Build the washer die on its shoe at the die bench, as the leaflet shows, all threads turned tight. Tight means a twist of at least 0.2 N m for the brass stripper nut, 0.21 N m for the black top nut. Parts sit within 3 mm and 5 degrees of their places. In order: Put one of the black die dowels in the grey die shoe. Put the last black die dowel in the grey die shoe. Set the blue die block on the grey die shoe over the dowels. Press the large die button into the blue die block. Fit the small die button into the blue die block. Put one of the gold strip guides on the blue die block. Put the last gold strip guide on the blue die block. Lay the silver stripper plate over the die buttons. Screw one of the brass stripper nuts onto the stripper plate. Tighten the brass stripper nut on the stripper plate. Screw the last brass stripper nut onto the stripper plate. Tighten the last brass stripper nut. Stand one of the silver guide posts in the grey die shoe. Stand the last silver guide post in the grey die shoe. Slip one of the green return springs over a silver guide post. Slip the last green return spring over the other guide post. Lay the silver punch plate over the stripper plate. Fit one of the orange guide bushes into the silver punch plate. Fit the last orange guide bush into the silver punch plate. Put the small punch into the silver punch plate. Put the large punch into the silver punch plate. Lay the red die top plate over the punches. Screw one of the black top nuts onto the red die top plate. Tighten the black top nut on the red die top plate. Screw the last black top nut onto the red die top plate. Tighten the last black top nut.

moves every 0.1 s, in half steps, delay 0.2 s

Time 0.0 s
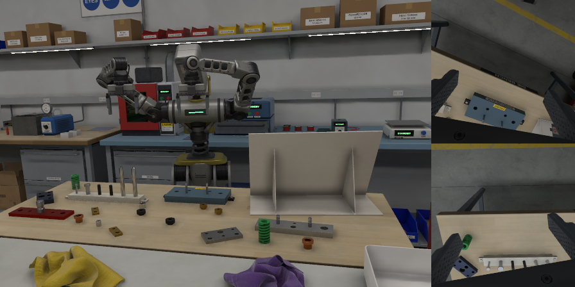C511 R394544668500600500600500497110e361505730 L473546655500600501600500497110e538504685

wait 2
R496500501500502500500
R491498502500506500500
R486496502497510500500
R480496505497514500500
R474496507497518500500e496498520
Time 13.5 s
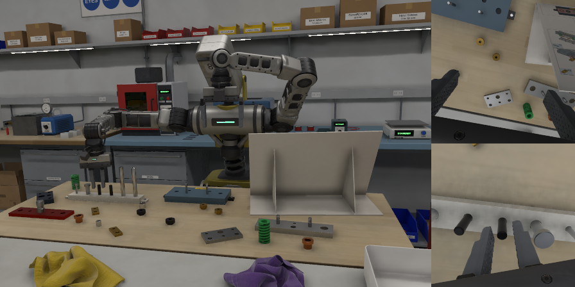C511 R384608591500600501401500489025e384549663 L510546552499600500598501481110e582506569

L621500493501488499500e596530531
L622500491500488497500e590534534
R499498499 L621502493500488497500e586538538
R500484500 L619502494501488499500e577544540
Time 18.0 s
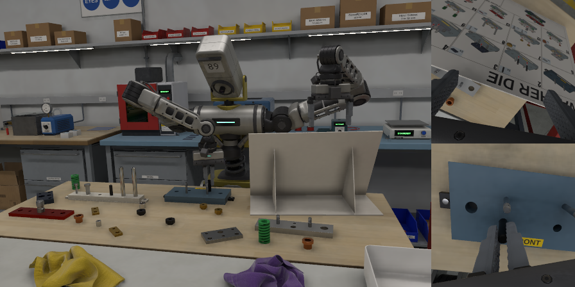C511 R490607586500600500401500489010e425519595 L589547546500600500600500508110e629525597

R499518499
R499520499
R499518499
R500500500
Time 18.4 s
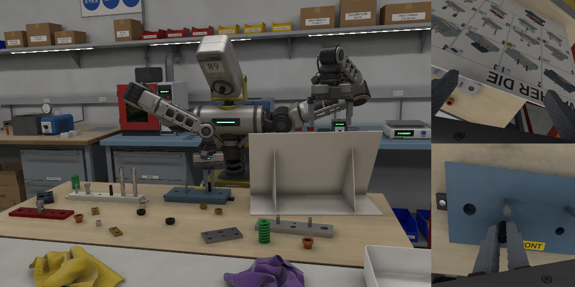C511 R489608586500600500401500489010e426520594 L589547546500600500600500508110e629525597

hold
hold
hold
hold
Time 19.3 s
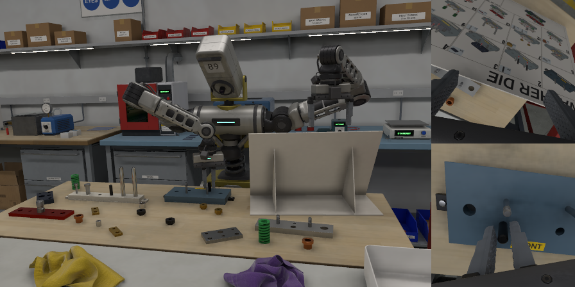C511 R489608586500600500401500489020e426520594 L589547546500600500600500508110e628525597

R500496500
R500484500
R500462500
R501434501
R496412501500498500500
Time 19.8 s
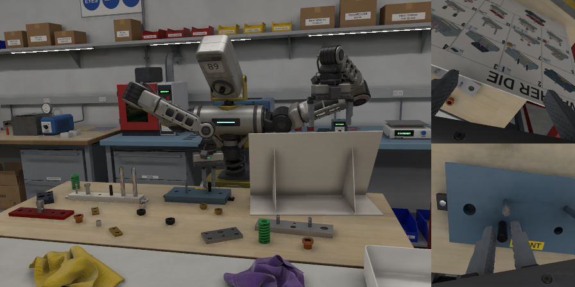C511 R489606586500600500401500489020e425518596 L589547546500600500600500508110e628525597

R479404500500494500500
R457412501500486500504
R424436499501476501500
R394460499501466501500
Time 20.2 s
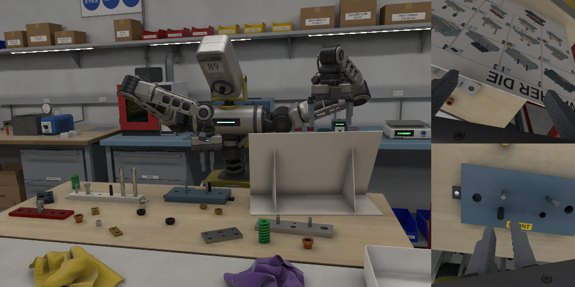C511 R486586586500600500401500486020e417512606 L589547546500600500600500508110e629525597

R380482502500462500500e404540582
R374498501500460500500e412550588
R371502501501458501500e425558590
R373502500500458503500e438560589
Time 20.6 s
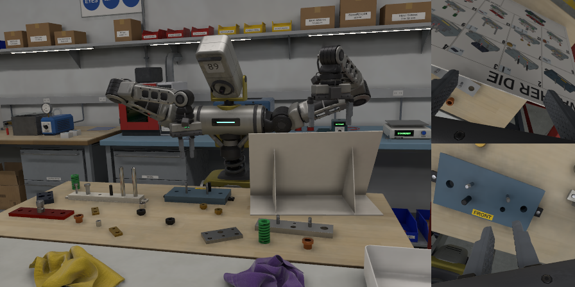C511 R463579587501600500408501461024e397520624 L589547546500600500600500508110e629525597

R373502500500460503500e451556588
R371504501501460501500
R370504500501460501500
R371502498500460503500
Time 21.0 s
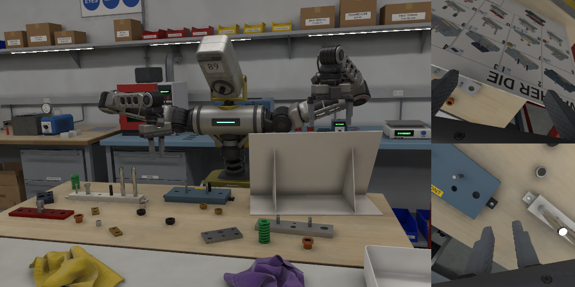C511 R435579588501600500424500435024e386533643 L589547546500600500600500508110e629525597

R374502498499460501500
R381510500500462503500
R402532500500470503500
R432554500501478501500
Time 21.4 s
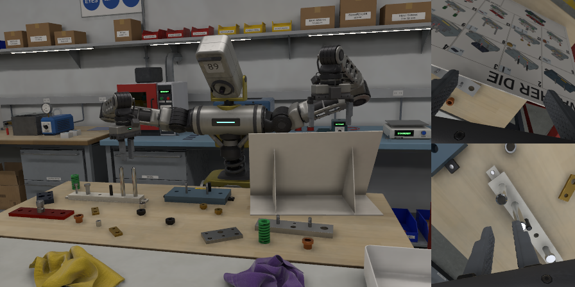C511 R408579589501600500447500415024e384543656 L589547546500600500600500508110e629525597

R465576500501488501500
R487582498
R499564499
R500538500
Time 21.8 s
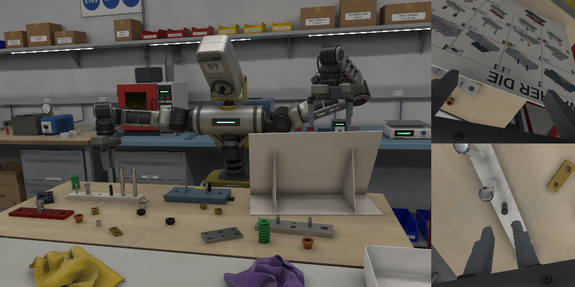C511 R395592589501600501459501409024e383547659 L589547546500600500600500508110e629525597

R500516500
hold
hold
R503516497
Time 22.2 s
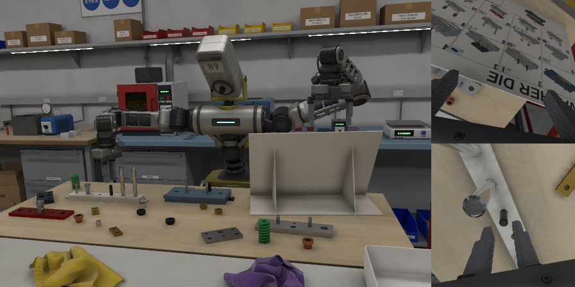C511 R395599589500600500459500409024e383548660 L589547546500600500600500508110e628525597

R505530493
R503536494
R501536499
R501526501
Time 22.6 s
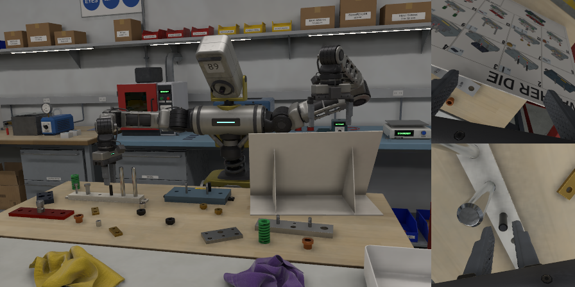C511 R396604588500600500459500409024e383549659 L589547546500600500600500508110e628525597

R500512500500500500475
hold
R500500500
hold
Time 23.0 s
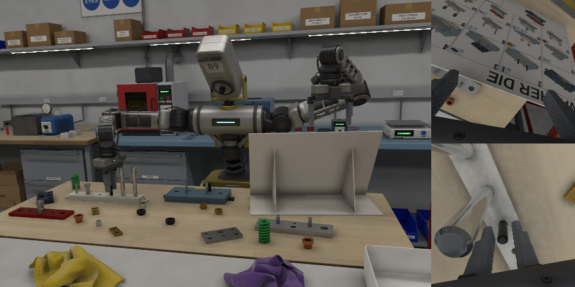C511 R396608588500600500459501409011e383549659 L589547546500600500600500508110e628525597

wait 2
R500498500
R500486500
R500468500
R500440500e503486500
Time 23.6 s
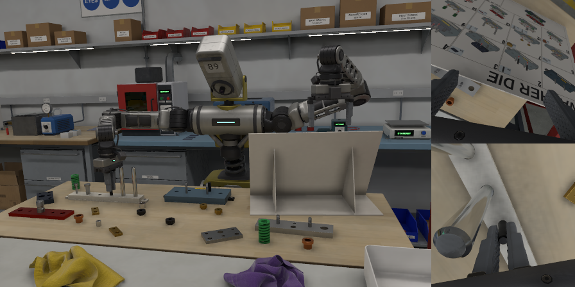C511 R396608588500600500459500409011e383549659 L589547546500600500600500508110e628525597

R500416500e501480499
R500404500
R503402500500500500500
R510404499
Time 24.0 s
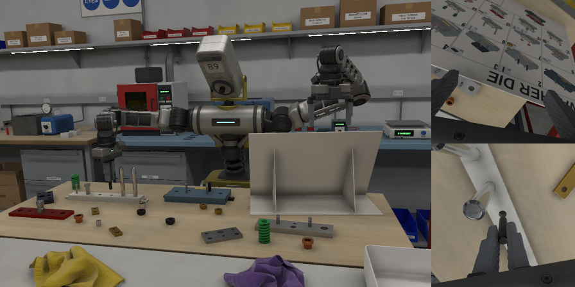C511 R396593588500600500459500409011e383546658 L589547546500600500600500508110e628525597

R523412501
R554438502
R583468505
R606488506e507468472
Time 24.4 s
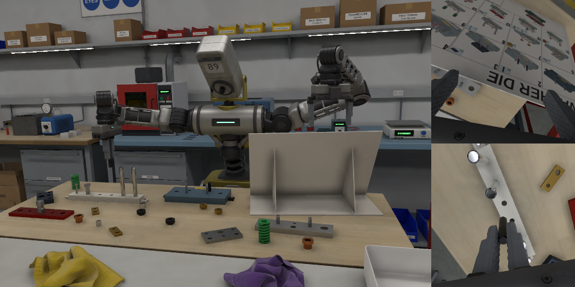C511 R400573588500600500459500409011e384540654 L589547546500600500600500508110e628525597

R617496507
R620500507
R620502507
R620502507e527452438
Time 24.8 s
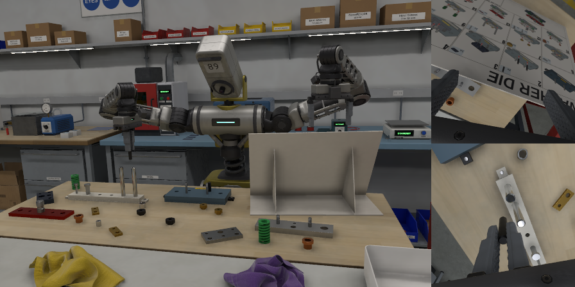C511 R424570589499600500459500409011e386533646 L589547546500600500600500508110e628525597

R620506507e537446431
R620526507e545452424
R617548507
R599574505
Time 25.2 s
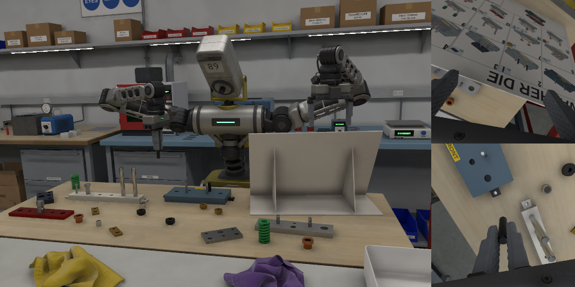C511 R450571590499600500459500409011e393522630 L589547546500600500600500508110e629525597

R575590502
R544596501e531518442
R520592501
R506568500
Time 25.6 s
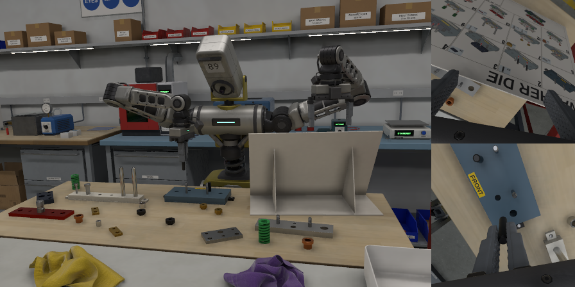C511 R469588591499600500459500409011e403522614 L589547546500600500600500508110e628525597

R500542500
R500520500
hold
hold
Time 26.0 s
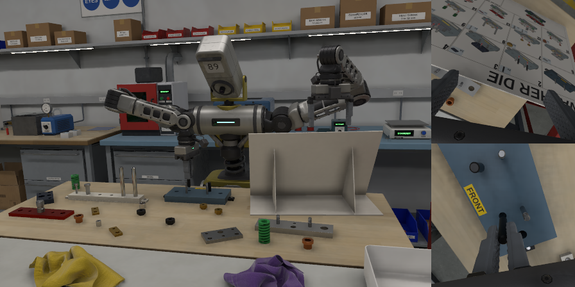C511 R470601591500600500459500409011e403526610 L589547546500600500600500508110e628525597

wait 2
R501504499
R501508499
R500510500
R500510500
